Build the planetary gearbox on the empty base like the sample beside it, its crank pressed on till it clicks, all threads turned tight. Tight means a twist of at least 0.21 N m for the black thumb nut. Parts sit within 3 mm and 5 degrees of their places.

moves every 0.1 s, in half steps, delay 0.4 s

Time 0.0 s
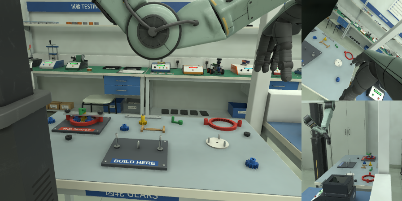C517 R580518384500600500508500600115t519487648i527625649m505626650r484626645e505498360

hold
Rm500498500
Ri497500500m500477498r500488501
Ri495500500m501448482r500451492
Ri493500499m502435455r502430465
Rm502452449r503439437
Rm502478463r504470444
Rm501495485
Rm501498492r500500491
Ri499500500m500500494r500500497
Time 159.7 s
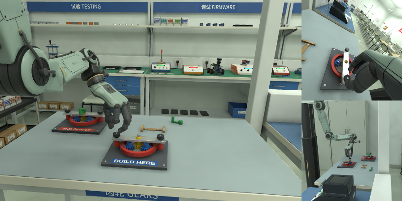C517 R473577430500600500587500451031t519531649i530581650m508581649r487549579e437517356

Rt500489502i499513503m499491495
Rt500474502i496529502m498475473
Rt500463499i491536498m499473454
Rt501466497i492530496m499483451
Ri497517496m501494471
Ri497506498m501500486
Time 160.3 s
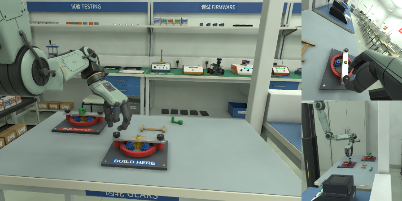C517 R473577430500600500587500451042t519521651i529595653m508570641r487549580e437517356

Rt500498499m501500494
hold
B501500500
B509500500
B522500500
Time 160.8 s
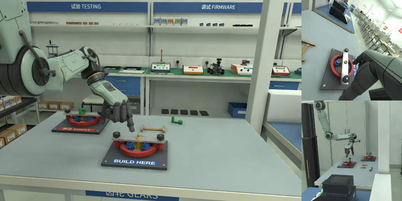C517 R473577430500600500587500451080t520487648i521621650m508552591r487549580e437517356

B535500500
B544500500
B548500500
B548500500
B543500500
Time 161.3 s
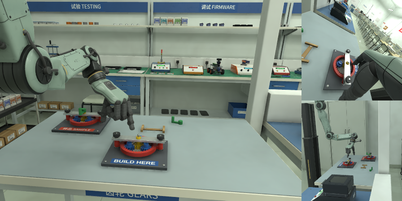C517 R474576438500600500587500451080t520487647i520621650m508552590r487549580e438517364

B533500500
B520500500
hold
hold
hold
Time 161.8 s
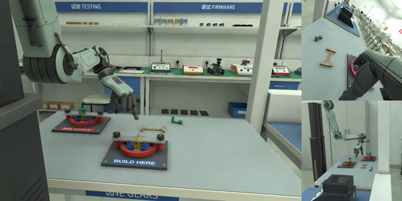C517 R476577463500600499587500451080t520487647i520621650m508552590r487549580e440517389

hold
hold
hold
R502498501t500502501i499500500
R506488501500496500500t500509501i500497500
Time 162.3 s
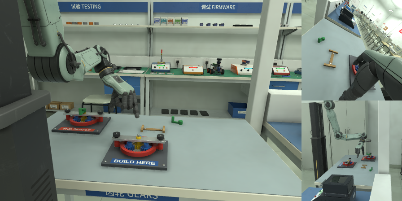C517 R476577464500600500587500451080t520487647i520621650m508552590r487549580e440517390

R517480506500490500500t500513501i500493500
R544486524500478500500t500514501i500491500
R574496541499466497500t500511500i500490500
R590504549499458497500t500511500i500490500
R593510550501452498500t500511500i500489500
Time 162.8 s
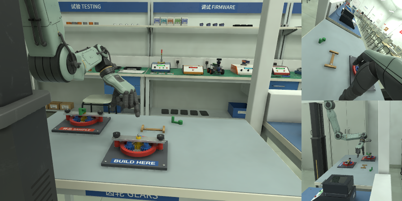C517 R478575465500600500589500454070t520495649i520617650m508552590r487549580e440517390

R593512550502452496500t500511500i500489500
R595514551502452496500t500511500i500489500
R595518551502452496500t500510500i500489500
R595520551504452497500t500509500i500489500
R595524551504454497500t500509500i500495500
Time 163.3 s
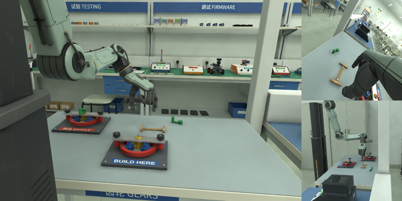C517 R502576477501600499600499492045t520512649i520600650m508552590r487549580e446516394

R594524549504454495500t500502500i500495500
R587526545504456495500t500503500i500496500
R575528542504462497500t500501500i500497500
R555526529503472499500t499500500
R534522517503484499500t500501500i500499500
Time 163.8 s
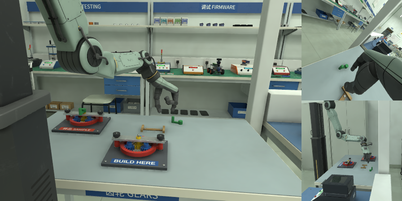C517 R528582491503600500593497537025t520526649i520588650m508552590r487549580e458511402

R516514508503492499500t501509498i501491498m500500498r500500498
R503506504t500501500i500499500m500501500r500499500
R498504499t499500500m500500501
Rt499497501i499504501m500500501r500500501
hold
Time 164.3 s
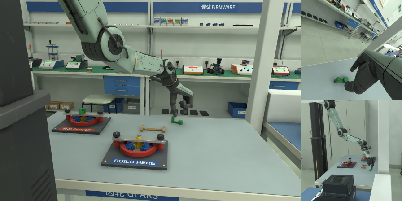C517 R542588497503600502582496557021t520528649i520583650m508552589r487549579e470504410

hold
R501508498500498500500
R503516495501494498500
R503528495
R501536498502498501500
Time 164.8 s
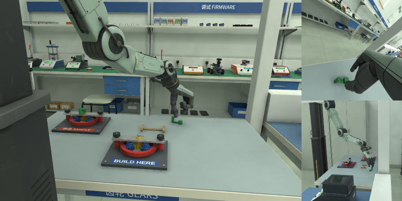C517 R542589497504600502582496557021t519528649i520584650m508552589r487548580e470505409

R502532501
R502524501500500500500t500503500i500498500
R498514499t500507500i500494500
R498506499
Rt500506500i500494500
